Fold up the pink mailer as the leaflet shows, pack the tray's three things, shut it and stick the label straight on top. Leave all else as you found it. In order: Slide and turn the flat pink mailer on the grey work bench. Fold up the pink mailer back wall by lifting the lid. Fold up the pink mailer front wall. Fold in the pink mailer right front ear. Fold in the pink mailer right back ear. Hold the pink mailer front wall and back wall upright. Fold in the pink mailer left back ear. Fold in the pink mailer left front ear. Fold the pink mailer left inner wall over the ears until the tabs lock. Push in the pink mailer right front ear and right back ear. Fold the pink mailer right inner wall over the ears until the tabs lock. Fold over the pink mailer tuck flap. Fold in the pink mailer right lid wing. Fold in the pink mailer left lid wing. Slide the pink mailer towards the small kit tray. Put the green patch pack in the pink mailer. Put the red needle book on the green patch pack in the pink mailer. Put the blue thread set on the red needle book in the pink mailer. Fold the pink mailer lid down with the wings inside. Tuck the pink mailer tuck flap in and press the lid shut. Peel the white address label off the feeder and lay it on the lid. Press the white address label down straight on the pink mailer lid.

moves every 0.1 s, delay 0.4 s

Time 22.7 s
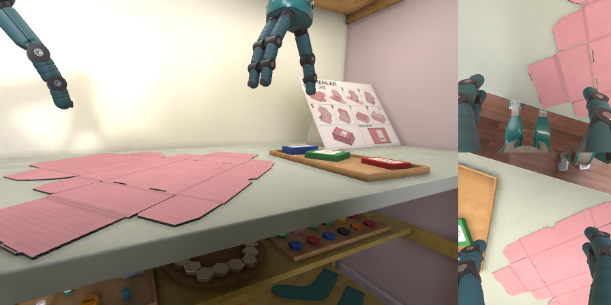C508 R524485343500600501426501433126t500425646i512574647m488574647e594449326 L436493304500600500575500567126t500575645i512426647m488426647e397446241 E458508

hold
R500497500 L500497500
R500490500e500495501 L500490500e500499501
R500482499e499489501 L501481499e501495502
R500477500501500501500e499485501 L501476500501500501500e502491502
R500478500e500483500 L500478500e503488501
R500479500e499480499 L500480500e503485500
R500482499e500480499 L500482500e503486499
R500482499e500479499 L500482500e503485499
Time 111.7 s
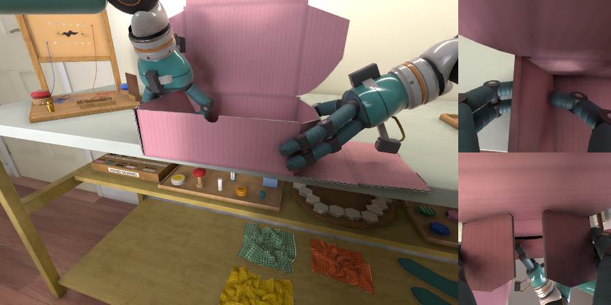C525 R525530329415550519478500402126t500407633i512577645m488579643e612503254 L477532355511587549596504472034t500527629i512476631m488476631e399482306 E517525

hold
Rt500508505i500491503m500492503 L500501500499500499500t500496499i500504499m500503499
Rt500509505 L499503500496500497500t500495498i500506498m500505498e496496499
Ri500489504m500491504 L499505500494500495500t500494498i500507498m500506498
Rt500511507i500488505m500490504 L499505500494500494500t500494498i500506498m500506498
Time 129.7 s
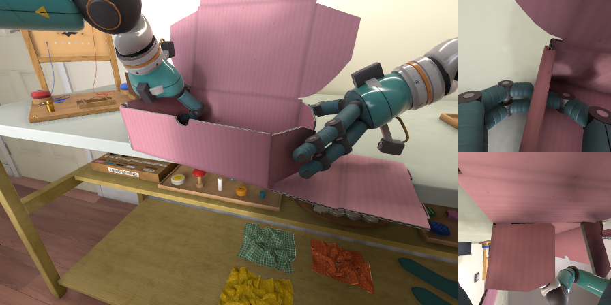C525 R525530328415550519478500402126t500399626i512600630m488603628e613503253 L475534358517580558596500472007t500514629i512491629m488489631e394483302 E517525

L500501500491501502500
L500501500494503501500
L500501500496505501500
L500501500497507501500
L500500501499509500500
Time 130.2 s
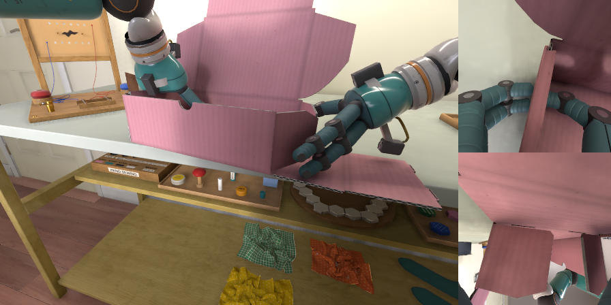C525 R525530328415550519478500402126t500399626i512600630m488603628e613503253 L475534358513590543596500472007t500514629i512491629m488489631e398482306 E517525

L500500500500507500500
L500500500500503500500
hold
hold
hold
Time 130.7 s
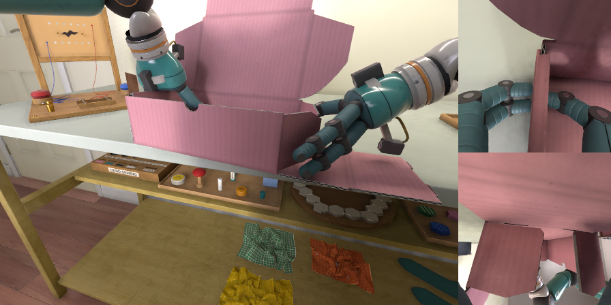C525 R525530328415550519478500402126t500399626i512600630m488603628e613503253 L475535358516591537592500461006t500514629i512490629m488490630e398481305 E517525

R501500501 Lt500496499i500503499m500506497
R501500502 L500500500500499500500t500494498i500505498m500507496
R501500502 L500500500501498500500
R501500502 L500500500502497499500t500494497
R501500502 L500501500502497499500m500507496
R501500502 L500500500502497500500i500505498
R501500503 L500501499502496500500
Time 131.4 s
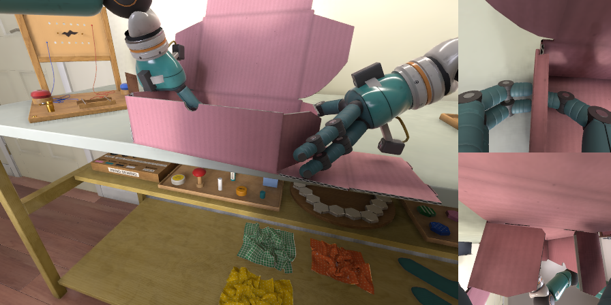C525 R525530328415550519478500402126t500399626i512600630m488603628e613503253 L475535358516591537592500460005t500513629i512491629m488491630e397481305 E517525

R500500503 L500501499502496499500
R500500502 L500501500502496499500
R500500502 L499500500502496499500
R500500503 L500500500502497500500
R500500503 L500500500502497500500
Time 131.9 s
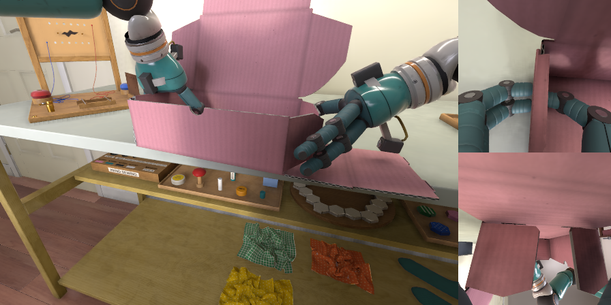C525 R525530329415550519478500402126t500399626i512600630m488603628e612503254 L475535358515590542594500466005t500513629i512491629m488491630e397482305 E517525

hold
hold
hold
R498500500t500508508i500490506m500490507
R497500499t500512510i500487508m500486509
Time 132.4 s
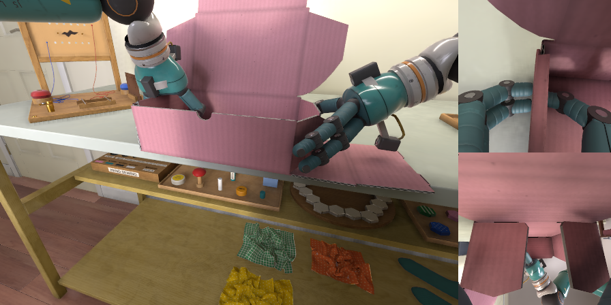C525 R525530331415550519478500402126t500399626i512600630m488603628e611503255 L475535358513588546596500472005t500513629i512492629m488491630e397483305 E517525

R496500499t500512510i500487508m500487508
R497500500t500514510i500489508m500489507
R497500500t500500499i500488508m500503498
Rt500502501i500499500m500499500
Rt500503501i500498500m500497501
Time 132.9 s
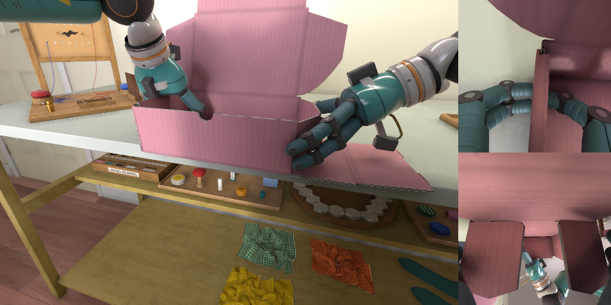C525 R524530331415550519478500402126t500406633i512591636m488594634e611503255 L475535358513588546596500472005t500513629i512492629m488491630e397483305 E517525

Rt500504503i500500499m500497501 Lt500496498i500504497m500505497
Rt500505503i500498501 Lt500499499i500502499m500502499
Rm500498502 L502499499t500501500i500499500m500499500
Ri500497502m500497502 Lt500502500i500498500m500498500
Rt500503502 Lt500504500i500497500m500497500
Rt500502502 Li500498500
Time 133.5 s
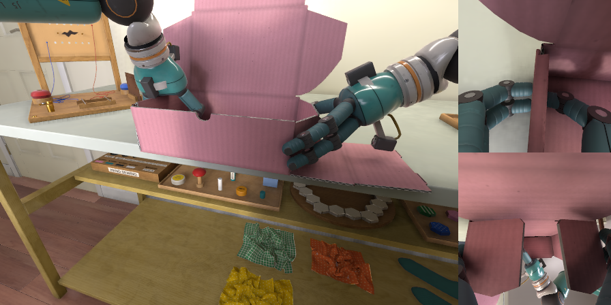C525 R524530331415550520478500403126t500410635i512587638m488592634e611503255 L475535358513588546596500472005t500513629i512491629m488490630e397483305 E517525

Lm500499499
Li500500499
Rt500504502i500497501m500496502 Li500500499
L501500500
Lm500501498
L501500500
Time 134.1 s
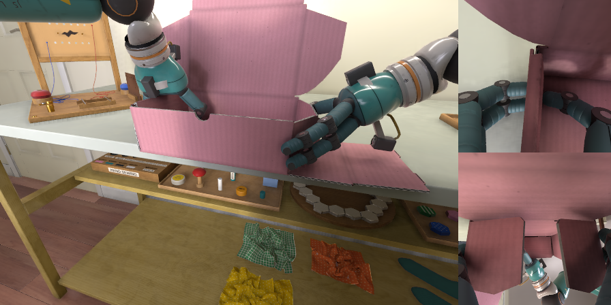C525 R524530331415550520478500403126t500410636i512586639m488592635e611503255 L475535358513588546596500472014t500517629i512486630m488486631e397483305 E517525

Rt500502502i500497502 Li500502499m500502498
hold
Lm500503499
Li500503499
hold
